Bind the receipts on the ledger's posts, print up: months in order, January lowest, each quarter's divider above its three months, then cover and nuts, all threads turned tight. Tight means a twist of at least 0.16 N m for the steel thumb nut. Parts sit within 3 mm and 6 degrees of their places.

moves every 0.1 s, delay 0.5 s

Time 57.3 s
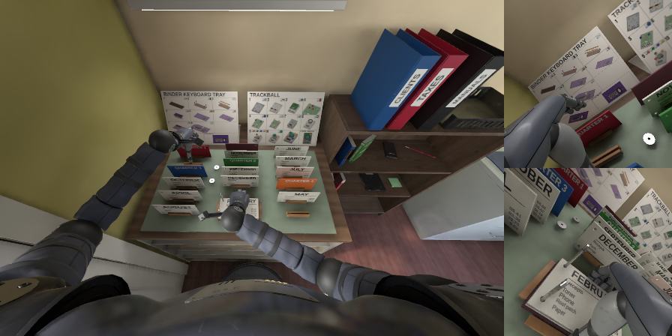C553 R486669323506600505500495600088t514493624i521595625m504597625r487596621l473591608e554628258 L438633377501599517498517401096t515520619i521389622m504387621r487386618l471389598e396604276 E500554

R522469515t502498499e508496514
R536487526r500501500l499504497
R543497531
R545500531l499503498
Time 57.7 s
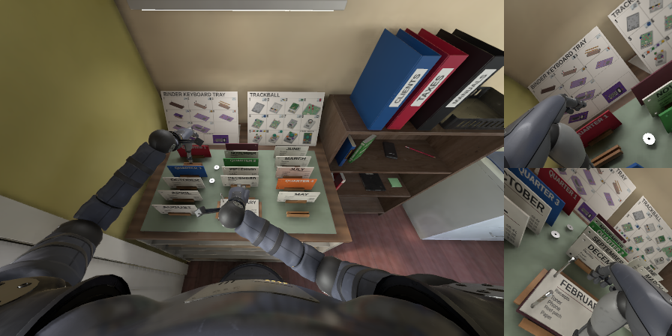C553 R486656323505600505500495600096t515487622i521602625m504604625r487603621l473596607e553628259 L438633377501599517498517401096t515520619i521389622m504387621r487386618l471389598e396604277 E500554

R544501531t498500500
R543501531
R542501530l499504497e530491509
R540500527
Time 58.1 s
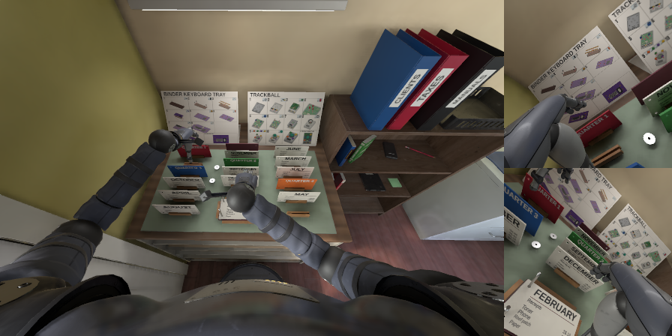C553 R495642329506600505500495600096t517480619i521612620m504613621r487614617l473606601e558626265 L438633377501599517498517401096t515520619i521389622m504387621r487386618l471389598e396604277 E500554

R531500521
R519501513
R509500506l499504497
hold
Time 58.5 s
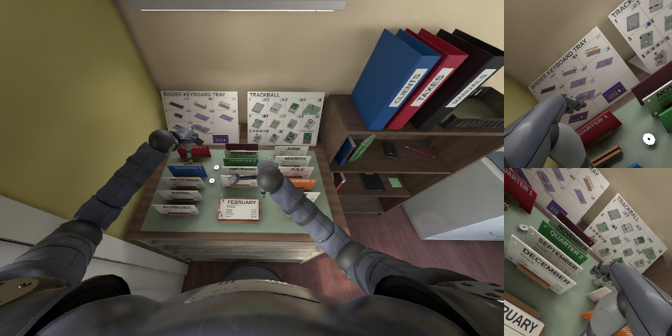C553 R514642343506600505500495600096t516481619i521612620m504613621r487614618l473607601e570624268 L438633377501599517498517401096t515520619i521389622m504387621r487386618l471389598e396604276 E500554

hold
hold
hold
hold
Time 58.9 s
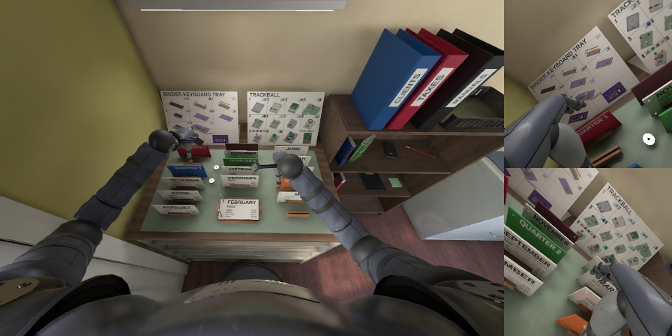C553 R528642352506600505500495600096t515481619i521612620m504613621r487614618l473607600e579621271 L438633377501599517498517401096t515520619i521389622m504387621r487386618l471389598e395604276 E500554

hold
R499501499
hold
hold
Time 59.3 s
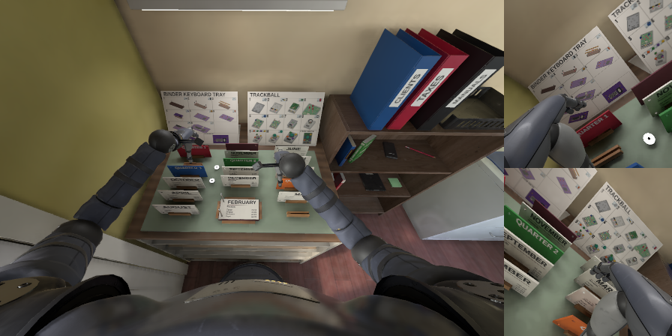C553 R529642353506600505500495600096t515481619i521612620m504613621r487614618l472609599e580621271 L438633377501599517498517401096t515520619i521389622m504387621r487386618l471389598e396604277 E500554

hold
R507499504500500501500t500509504i500493504m500492504r500491504l500489506
R514499509499500502500t500513505i500489505m500488504r500487504l500487508
R526499517499500504500i500488504m500488503r500488503
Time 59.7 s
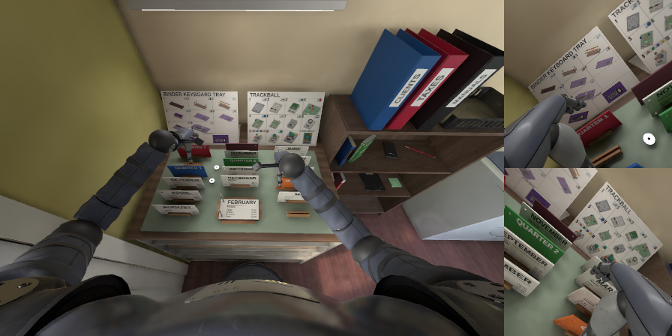C553 R528642353506600505500495600096t515481619i521612620m504613621r487614618l472609599e580621271 L438633377501599517498517401096t515520619i521389622m504387621r487386618l471389598e396604276 E500554

R536499524499500506500t500508502i500489502m500490501r500490501l500490504
R541499527499501507500t500505500i500489500m500488500r500488500l500491503
R542499528499501507500i500488500m500488500r500488500l500491502
R543498529499500507500t500504500i500488500m500488500r500489500l500487500
R543498529499500507500t500511500i500487500m500488500r500488500l500488500
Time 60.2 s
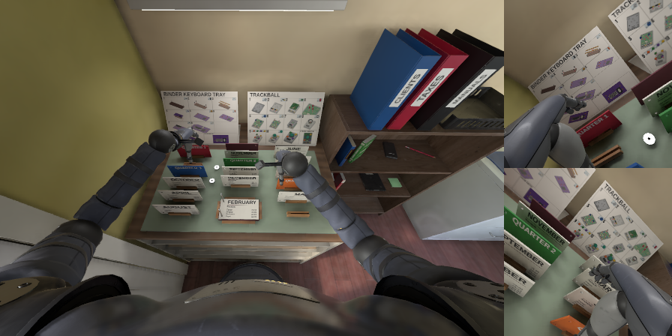C553 R531642355504600504500496600096t515487623i521607623m504607624r487607621l473599605e581620271 L438633377501599517498517401096t515520619i521389622m504387621r487386618l471389598e396604277 E500554

R541503528499501507500t500513500i500488500m500488500r500488500l500489500
R536509525499501506500t500512500i500488500m500488500r500488500l500489500
R523520515500500504500t500512500i500488500m500488500r500488500l500495500
R509529506t500512500i500489500m500488500r500488500l500495500
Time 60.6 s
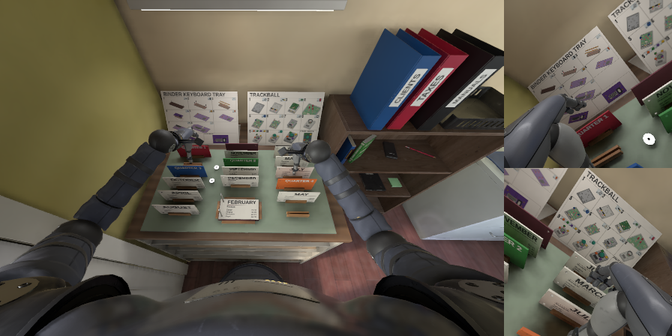C553 R548642366495600502501498600080t515497624i521591625m504592625r487591622l473587609e589616273 L438633377501599517498517401096t515520619i521389622m504387621r487386618l471389598e396604276 E500554

R502527501t500511500i500495500m500495500r500495500l500497500
R500519500t500511500i500496500m500495500r500496500
R500510499t500501500i500499500m500499500
Rt500504499i500495499m500496499
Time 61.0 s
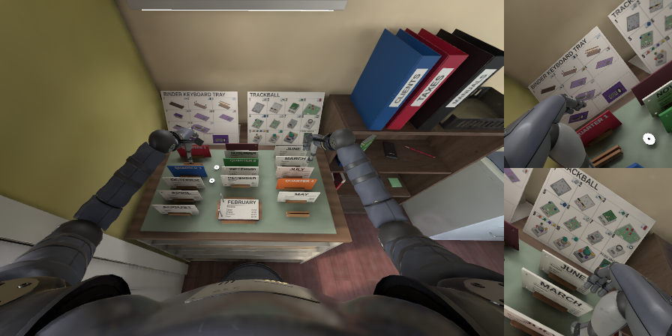C553 R565644378484599500502500600052t515509624i521576625m504577625r487577622l473572609e595610277 L438633377501599517498517401096t515520619i521389622m504387621r487386618l471389598e396604276 E500554

Rt500505500i500499500m500499500
Rt500506499i500498499
Rt500502500i500501500
Rt500504500i500496500m500495500r500494500l500495500
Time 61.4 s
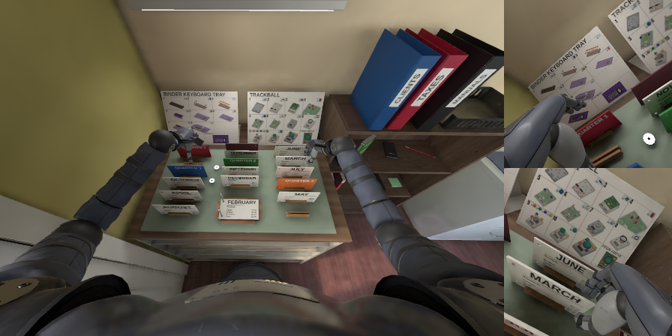C553 R568654380483598501501500600029t515522624i521566625m504567625r487567622l473567609e594611277 L438633377501599517498517401096t515520619i521389622m504387621r487386618l471389598e396604277 E500554

Ri500498501
R500500500i500497501m500495500r500494500l500495500
Rt499504500i500496500m500495500r500494500l500495500
Ri500494500m500495500r500494500l500495500
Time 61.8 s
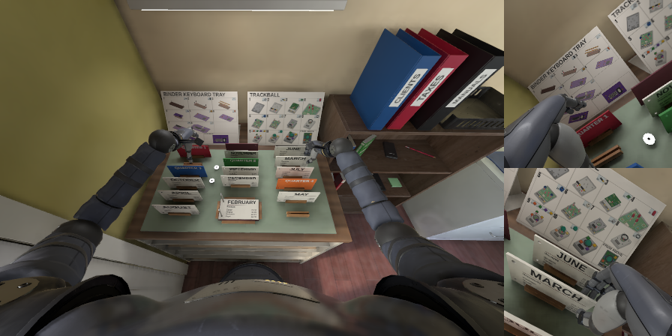C553 R568655379483598501501500600021t515528624i521563625m504564625r487565622l473567609e593612277 L438633377501599517498517401096t515520619i521389622m504387621r487386618l471389598e396604276 E500554

Rt500504501i500494500m500495500r500494500l500495500
Rt500504500i500494500m500495500r500495500l500495500
Rt500505500i500495500m500495500l500496500
R500497500t500506500
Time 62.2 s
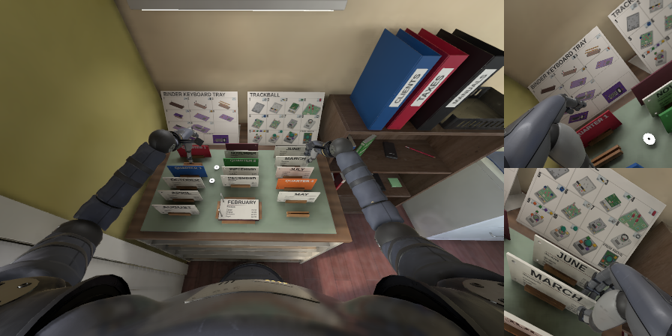C553 R568655379483599501501500600014t516531624i521561626m504559625r487559622l473562609e593612277 L438633377501599517498517401096t515520619i521389622m504387621r487386618l471389598e396604276 E500554

R500490500t501506498i499497498m500499498r500496500l500495500
R500480500t501511496i499494497m500498498 L503500499501500500500
R500466500t502515494i499492496m500496497 L510498496504500500500
R499455500499500500500 L521497492508500500500
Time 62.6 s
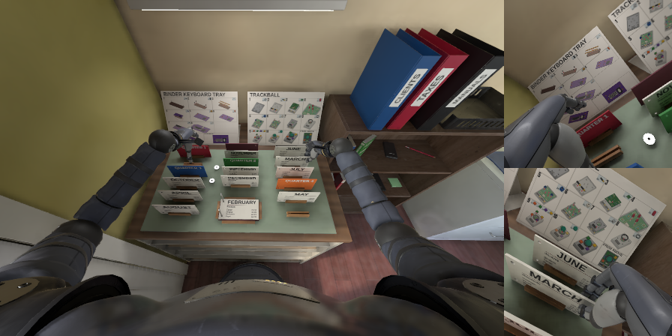C553 R568655379483599501501500600003t515535625i521554626m504554626r487552622l473556609e593612277 L438633377501599517498517401096t515520619i521389622m504387621r487386618l471389598e396604276 E500554

R498450499i499490496m500495498l500499500 L535495488513500500500
R491454498497500500500t501513495 L545494485517500500500
R474466498491500501500 L550493484518500500500
R459479497486500501500 L550493484518500500500
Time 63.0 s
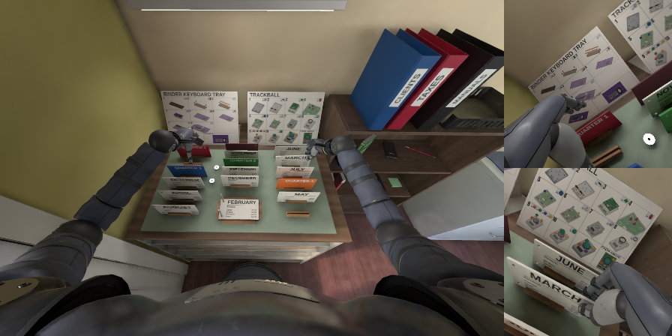C553 R568651379483599501501500600000t515537625i521553626m504553625r487548622l473551610e594611277 L438633377501598518498518402096t515520619i521389622m504387621r487386618l471389598e396604276 E500554

R452489497484500500500 L549494484519500500500
R449495496484500500500 L548494484519500500500e537522478
R448496495484500500500 L549494484519500500500e538519479
R450496495484500500500 L550494484519500500500e539516480
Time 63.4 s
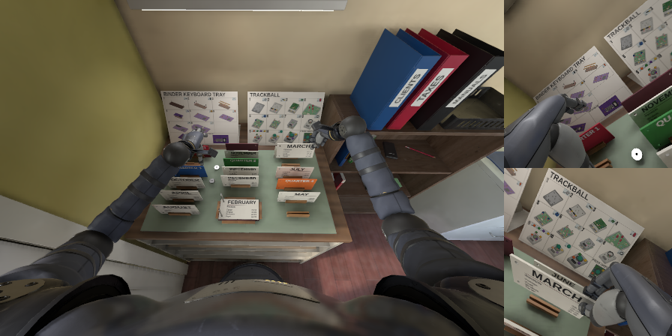C553 R566630379483599499502502600000t515538624i521553626m504552625r487547622l473549609e597606282 L452631373501594535498535406096t515520619i521389622m504387621r487386618l471389598e402612271 E500554

R452496495485500500500e468481525 L550495484519500500500e532510490
R458496496487500500500e478477522 L548497489518500500500e527505500
R470498498490500500500e487480517 L543503500516500500500e528502507
R483499499494500501500e493487510 L533507510513501500500
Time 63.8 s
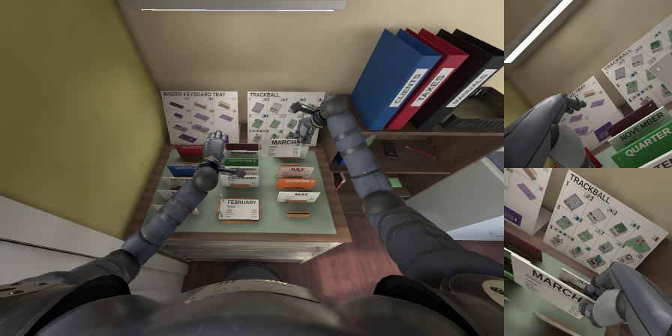C553 R546624377482596477502524597000t515538624i520553625m504552625r487547622l473549609e585601295 L474627366501580560499560420096t515520619i521389622m504387621r487386618l471389598e418623261 E500554

R494500500e498495504 L518508515507501500500
R499500500 L506508513502500500500
L499504507
hold
